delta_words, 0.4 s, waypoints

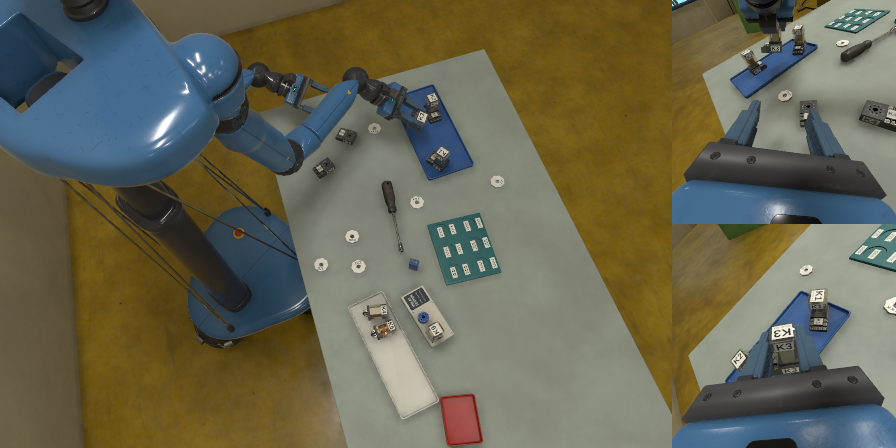R 124 1360 949, 80 57 -19, -37 21 -90, 34. L -153 1382 1032, 89 40 -23, -39 40 -83, 64. Base. Camera 2294, -8 91 41, 100 9 0

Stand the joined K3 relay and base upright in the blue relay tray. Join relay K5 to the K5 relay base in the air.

R right 61 down 20 near 21 tipnear 12 ccw 6 tipright 11 close 34 L right 13 down 24 near 35 tipnear 15 cw 1 tipleft 9 B500500500
